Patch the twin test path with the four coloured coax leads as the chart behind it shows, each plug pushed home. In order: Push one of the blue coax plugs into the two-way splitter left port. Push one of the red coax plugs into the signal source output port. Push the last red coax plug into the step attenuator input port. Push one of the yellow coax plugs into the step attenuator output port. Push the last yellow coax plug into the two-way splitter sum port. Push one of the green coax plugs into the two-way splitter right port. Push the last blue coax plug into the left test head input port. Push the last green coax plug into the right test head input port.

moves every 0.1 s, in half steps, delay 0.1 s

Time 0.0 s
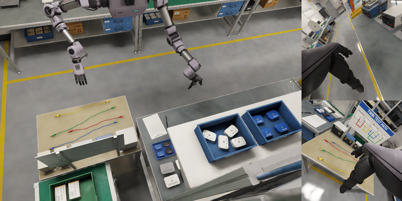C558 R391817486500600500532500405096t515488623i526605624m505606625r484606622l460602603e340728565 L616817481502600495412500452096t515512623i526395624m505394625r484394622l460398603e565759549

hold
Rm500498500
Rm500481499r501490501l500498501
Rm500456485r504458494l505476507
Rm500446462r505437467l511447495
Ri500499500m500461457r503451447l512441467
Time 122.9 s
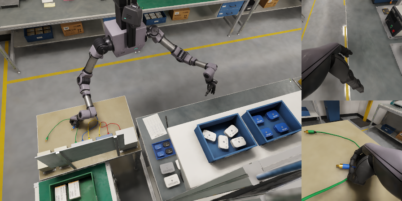C558 R370891412488592462422515561000t515536608i521551609m505544573r489540564l473538558e384840495 L658846482490583445425457449096t515512623i526394624m505394625r484394622l460398603e594814559

R500484500t503516492i499486490m500500497r500500497
Rt503517491i499485489m500500497r500500497l500500498
Rm500500497l500500498
Rm500500497r500500497l500500498
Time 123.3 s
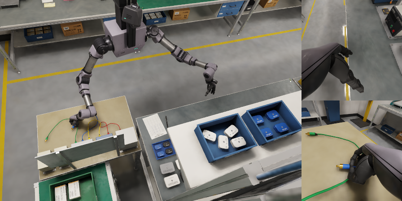C558 R370889412487592462422515561000t515537608i521551609m505544569r489540561l473537555e383839495 L658846482490583445425457449096t515512623i526394624m505394625r484394622l460398603e594814559

Rm500500497l500501498
R500498500m500500497r500501497l500501498
R500490502500498500500
R500478504500496500500m500500497r500501498l500501498
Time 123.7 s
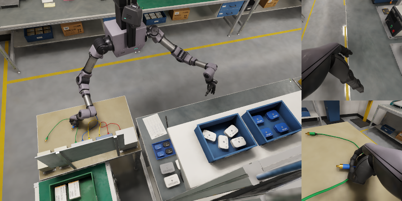C558 R370889412488592462422515560000t515537608i521551609m505544565r488541557l473538553e382839495 L658846482490583445425457449096t515512623i526394624m505394625r484394622l460398603e594814559

R494466496498490500500
R485460485494484502500
R475458470490478503500m500501499r500501499l500501499
R467460459486472501500
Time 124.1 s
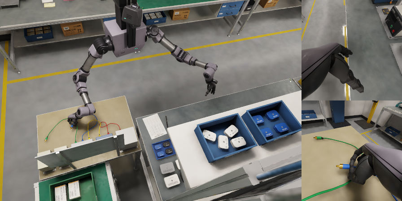C558 R367881409491590457416516551000t515537608i521551609m505544563r488542556l472539551e375834496 L658846482490583445425457449096t515512623i526394624m505394625r484394622l460398603e594814559

R460466449488468501500
R457474445494468500500
R459484445504468500500
R460494447514470501500
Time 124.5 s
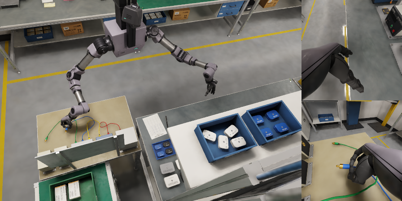C558 R359875398501588453406517530000t515537608i521551609m505545562r488543555l472540550e366824494 L658846482490583445425457449096t515512623i526394624m505394625r484394622l460398603e594814559

R462504449520474502500
R470512450524476504500
R480518449522478504500
R488522447520480504500
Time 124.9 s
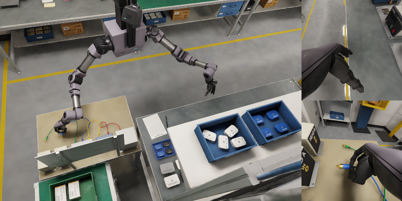C558 R352877388507595468402512515000t515537608i521551609m505545562r488543555l472540550e376826483 L658846482490583445425457449096t515512623i526394624m505394625r484394622l460398603e594814559

R498520454514486505500
R509518463506492504500
R510512479
R505506494500498502500
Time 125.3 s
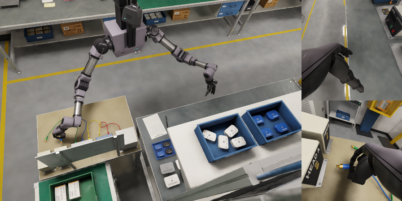C558 R353881381508597475401510508000t515537608i521551609m505545562r488543555l472540550e389826472 L658846482490583445425457449096t515512623i526394624m505394625r484394622l460398603e594814559

Rt502513493i499488492
R500500500t501508496i499492495
R500500498i499493496
R503500488498500502500t501507497
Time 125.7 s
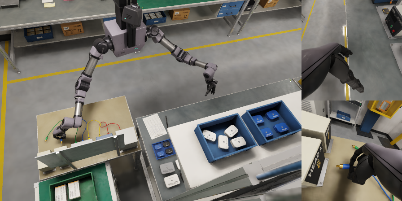C558 R353881380507597475401509508000t515537608i521551609m505545562r488543555l472540550e389826472 L658846482490583445425457449096t515512623i526394624m505394625r484394622l460398603e594814559

R506502473494498504500t501505498i500495498m500500501r500500501l500500501
R509502467493498507500m500500503r500499503l500499502
R510504469495498506500i500495497m500499503l500499503
R508502473495498506500t501507497i499494496m500499503r500499502
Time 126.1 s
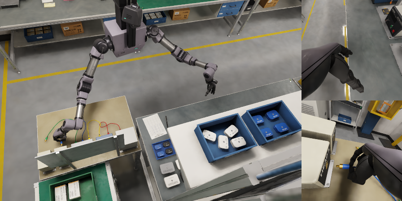C558 R354881374504596472400506506000t515536609i521551610m505544565r488542558l472539553e396824467 L658846482490583445425457449096t515512623i526394624m505394625r484394622l460398603e594814559

R508502475493496507500i499493496m500500501
R506500479t501508496i499493495
R505500488i499492495
R505498490t502509496m500500499r500501499l500500499
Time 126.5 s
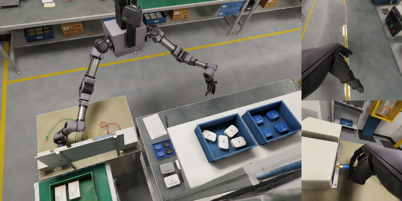C558 R355882370502595469400503504000t515536609i521551610m505544566r488541559l473539554e400822463 L658846482490583445425457449096t515512623i526394624m505394625r484394622l460398603e594814559

R505498490t502510495i499491494
R507496489m500500499l500501499
R511494487t502511494i499490493r500500499
R513492485i499489493
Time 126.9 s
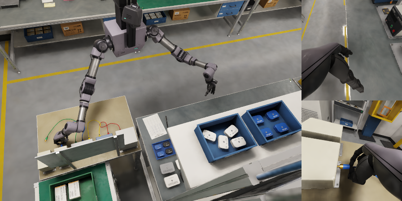C558 R356881369501595469400503504000t514537609i521551610m505544565r488542557l472540552e403820461 L658846483490583446425457449096t515512623i526394624m505394625r484394622l460398603e594814559

R513492483t503512494
R514492481t503513494i499488492
R514492479t503513493i499487491r500500501
R516490477t503514493i499486491
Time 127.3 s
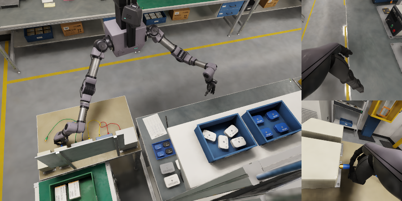C558 R357881368501595469400503505000t514538609i521551610m505544565r488542557l472540552e405818458 L658846483490583446425457449096t515512623i526394624m505394625r484394622l460398603e594814559

R514490479
R512492481t503515492i499485490m500500499r500500499
Rt504516491i499484489l500500499
R511496485
